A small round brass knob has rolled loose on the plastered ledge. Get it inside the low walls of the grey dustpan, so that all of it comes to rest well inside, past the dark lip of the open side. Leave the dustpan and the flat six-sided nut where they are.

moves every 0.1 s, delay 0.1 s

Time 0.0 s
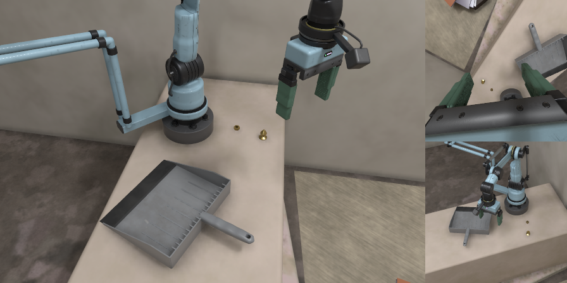C543 R544594375500600500418500442094

hold
R499504506
R499511516500500500494
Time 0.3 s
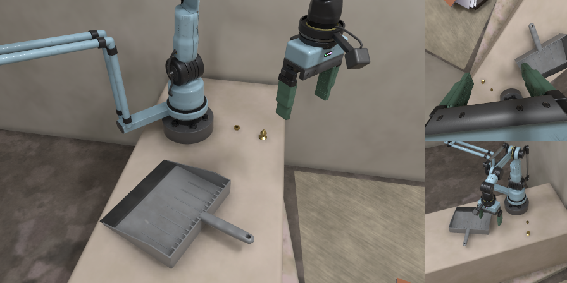C543 R544594375500600500418500442094

R498519527
R497525535500500500491
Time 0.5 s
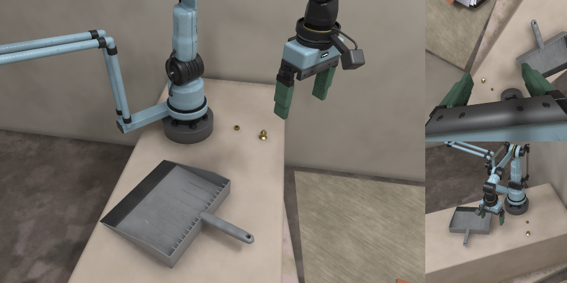C543 R544597379500600500418500442094

R496529540
R497531542500500500487
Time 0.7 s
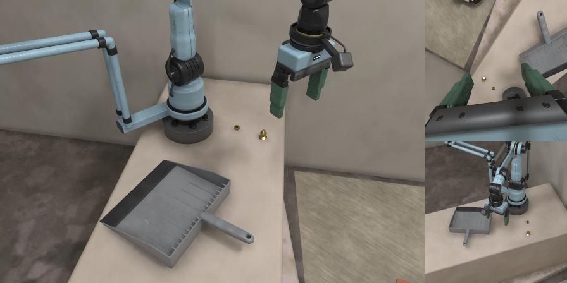C543 R543602386500600499418500442088

R497532543
R496533542501500500496
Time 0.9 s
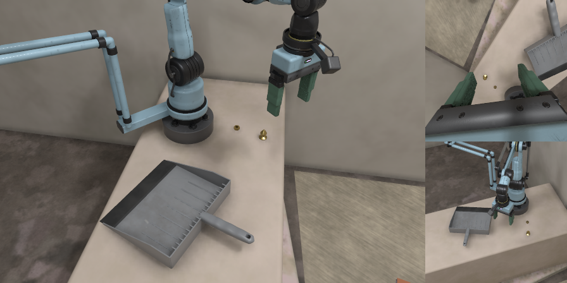C543 R542609395500600499418500442081

R496534542
R497534541501500500496
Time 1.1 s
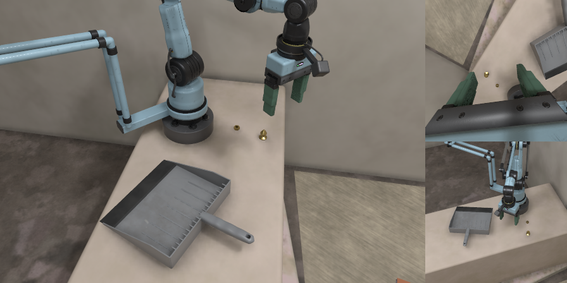C543 R542614401500600499418500442077

R497534540
R497536539501500500497
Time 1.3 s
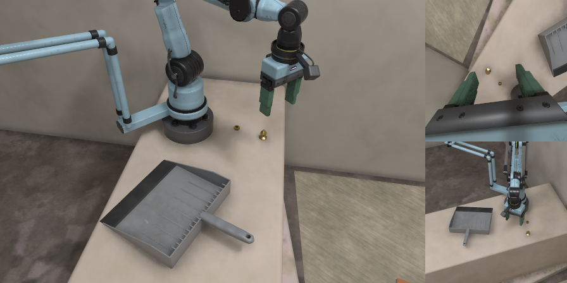C543 R541623412500600499418500442073

R497537537
R497539536500500500497
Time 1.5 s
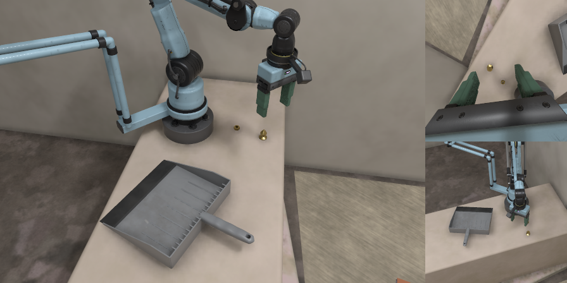C543 R540631420500600500418500442070

R497539532
R498538526
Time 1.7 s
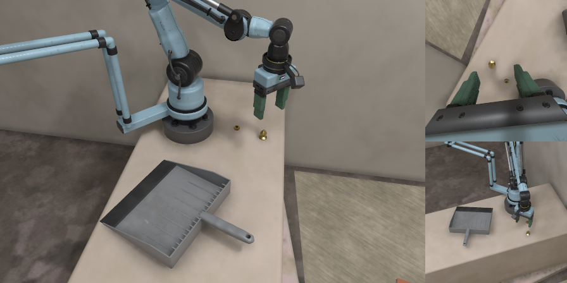C543 R539639427500600499418499442067

R499534518501500500500
R499528510
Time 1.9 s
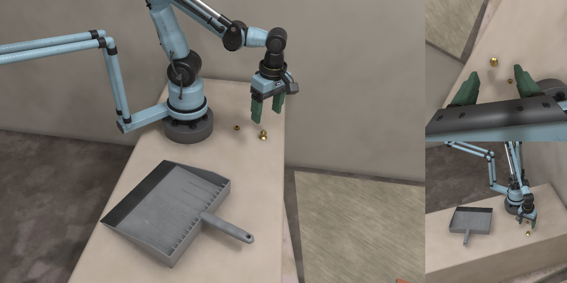C543 R539647432500600499418499442067

R499518504
R500507502501500500497
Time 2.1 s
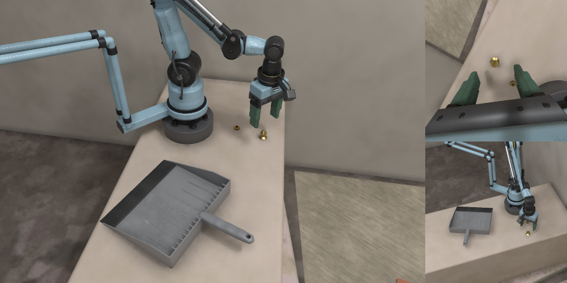C543 R539652433500600500418500442067

R500501501500500500497
hold
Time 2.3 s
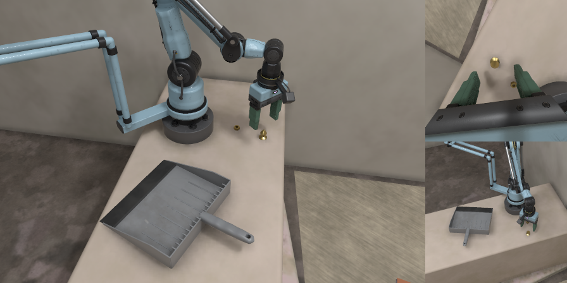C543 R539653434500600500418500442067

hold
hold
